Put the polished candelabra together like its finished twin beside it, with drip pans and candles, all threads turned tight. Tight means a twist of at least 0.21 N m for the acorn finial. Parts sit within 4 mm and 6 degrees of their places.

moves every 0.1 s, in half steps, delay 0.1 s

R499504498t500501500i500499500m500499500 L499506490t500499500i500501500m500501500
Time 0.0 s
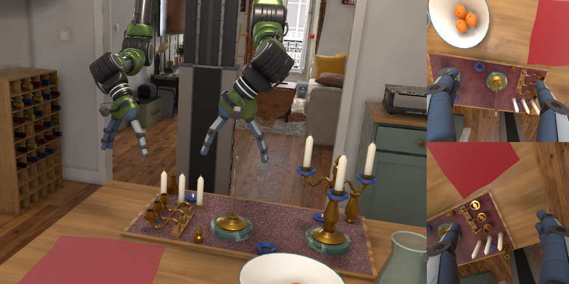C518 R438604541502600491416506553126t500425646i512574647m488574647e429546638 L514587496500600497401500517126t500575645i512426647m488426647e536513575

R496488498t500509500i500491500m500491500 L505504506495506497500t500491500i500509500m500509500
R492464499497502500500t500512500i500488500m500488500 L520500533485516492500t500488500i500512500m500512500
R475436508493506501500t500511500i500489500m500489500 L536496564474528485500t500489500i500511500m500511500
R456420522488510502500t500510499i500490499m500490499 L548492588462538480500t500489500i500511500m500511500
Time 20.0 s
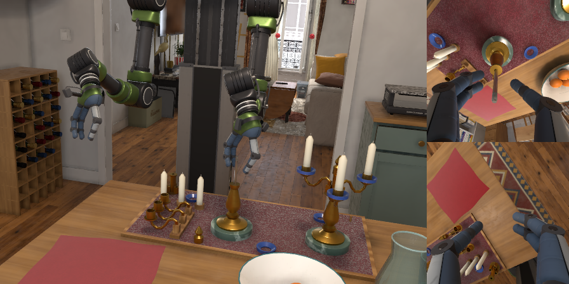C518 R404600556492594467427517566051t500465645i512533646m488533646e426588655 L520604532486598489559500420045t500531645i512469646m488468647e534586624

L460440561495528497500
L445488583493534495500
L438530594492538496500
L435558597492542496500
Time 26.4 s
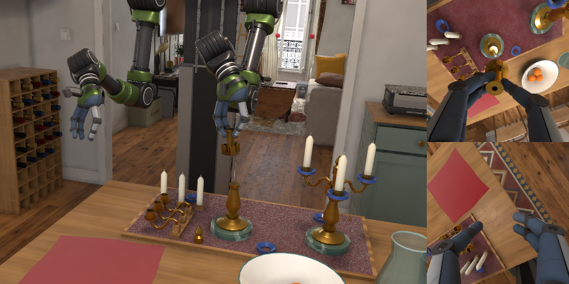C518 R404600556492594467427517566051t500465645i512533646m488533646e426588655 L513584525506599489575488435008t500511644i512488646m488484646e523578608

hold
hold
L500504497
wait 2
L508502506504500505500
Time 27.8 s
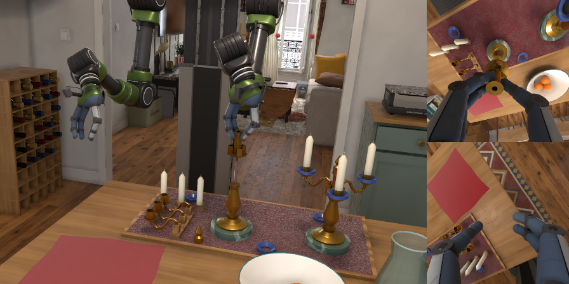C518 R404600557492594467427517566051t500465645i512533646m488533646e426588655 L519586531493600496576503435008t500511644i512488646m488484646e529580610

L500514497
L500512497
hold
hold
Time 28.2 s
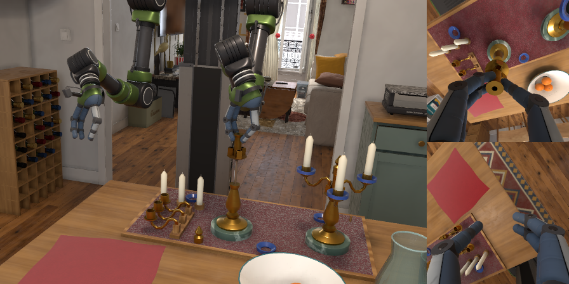C518 R404600556492594467427517566051t500465645i512533646m488533646e426588655 L519588531493600496576503435008t500511644i512488646m488484646e529580611

hold
L500524497
L500544497t500484493m500519492
L500562497
L500570497
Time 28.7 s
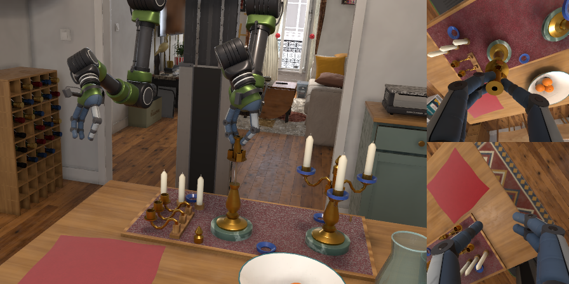C518 R404600557492594467427517566051t500465645i512533646m488533646e426588655 L519591531493600496576503435008t500512644i512488646m488485646e530581613

L499572496
L500570497
L500560497
L500548497
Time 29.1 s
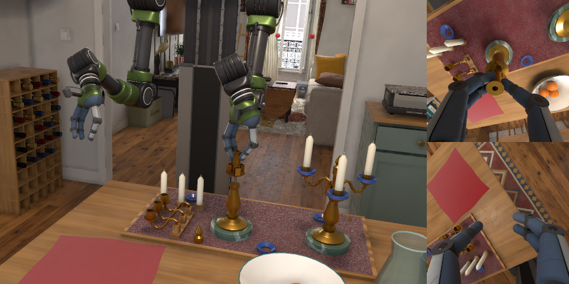C518 R404600556492594467427517566051t500465645i512533646m488533646e426588655 L519603531493600497576503435008t500512645i512488646m488485646e531583617

L500530497
hold
hold
hold
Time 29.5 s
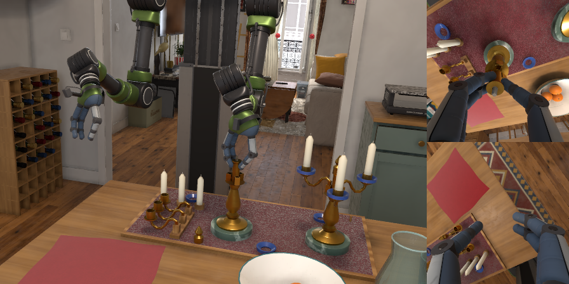C518 R404600556492594467427517566051t500465645i512533646m488533646e426588655 L519607531493600496576503435008t500512645i512488646m488485646e531584619

hold
Lt500487494i500510496m500514494
Lt500496498i500504498m500505498
Lt500501500i500499500m500499500
Lt500502500i500498500m500498500
Lt500503500i500497500m500497500
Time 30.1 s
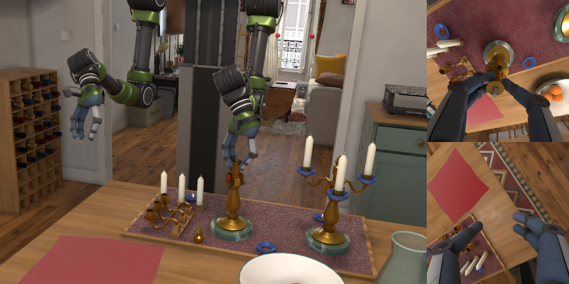C518 R404600556492594467427517566051t500465645i512533646m488533646e426588655 L519607531493600496576503435012t500514645i512487646m488483646e531584619

L500500497t500504500i500496500m500496500
L500480497t500513500i500486500m500487500
L499456496t500514500i500486500m500487500
L495434497500502500500m500492500
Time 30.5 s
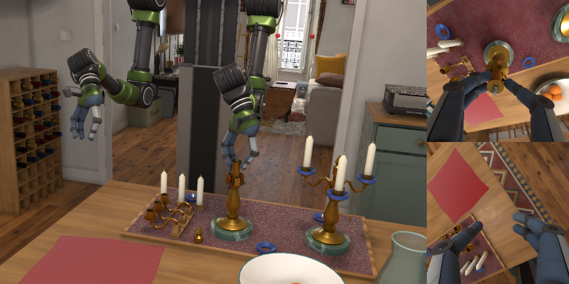C518 R404600557492594467427517566051t500465645i512533646m488533646e426588655 L519604531493600496576503435033t500525645i512476646m488473646e531583618

L484428500t500505500
L455444509500506500500
L422470519502508499500
L391504527502510499500
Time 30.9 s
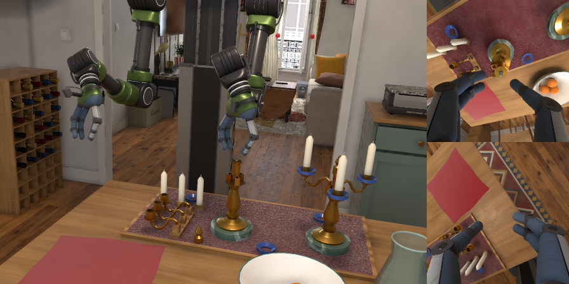C518 R404600556492594467427517566051t500465645i512533646m488533646e426588655 L513594533493600496574503433042t500530645i512471646m488470646e528582614

L374530531502512499500
L372554535502514499500
L378570538503516500500
L387586540504516499500
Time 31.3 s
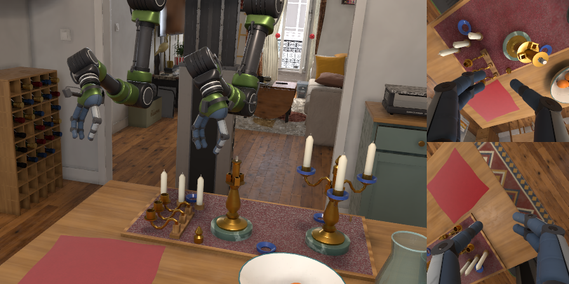C518 R404600557492594467427517566051t500465645i512533646m488533646e426588655 L493600539494600497569502428042t500530645i512471646m488470646e522582618

L396596541504518499500
L403604543506518498500
L408608544506518498500
L419610540507516499500
